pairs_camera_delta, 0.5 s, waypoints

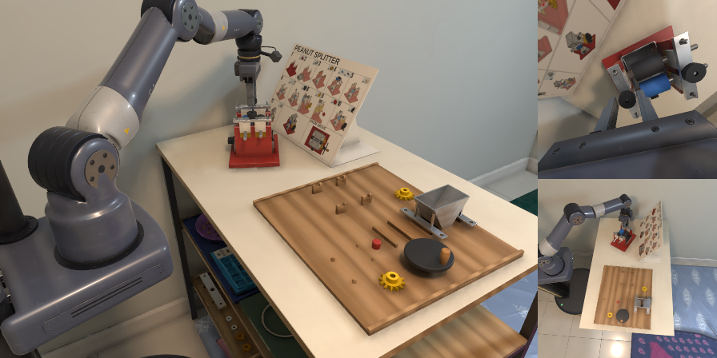R -52 -245 1240, 3 86 51, -11 51 -85, 35. Base. Camera 1423, -3 -86 -51

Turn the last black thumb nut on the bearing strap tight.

position x=+0 y=+0 z=+1 rotation rx=-1.7 ry=-50.2 rz=-29.9 | base forward=+0 left=+0 turn_left=+0.0
